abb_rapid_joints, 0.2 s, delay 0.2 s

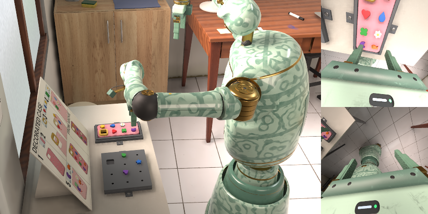R joints 142 42 -87 109 -103 134 -157, 413 -174 321, 0 0 -100, 0 -100 0, 110. L joints 111 33 -100 102 124 -99 124, 520 135 58, 0 1 -100, 42 -91 -1, 64. Torso joints 203. Base. Camera 97 1378 984, 20 -81 -55, -97 -26 3
T_ROB_R: MoveAbsJ [142.1,41.8,-87.4,108.8,-103.3,134.0,-156.9], vmax, fine, tool0;
T_ROB_R: g_MoveTo 110.0;
T_ROB_L: MoveAbsJ [110.6,33.1,-100.2,102.0,123.7,-99.1,123.7], vmax, fine, tool0;
T_ROB_L: g_MoveTo 64.1;
Set_torso [203.3];
Set_base [0.0,0.0,0.0];

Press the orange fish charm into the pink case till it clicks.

T_ROB_L: MoveAbsJ [116.2,33.0,-99.4,99.1,131.4,-103.7,122.5], vmax, fine, tool0;
T_ROB_L: g_MoveTo 90.1;
Set_base [0.0,0.1,0.0];
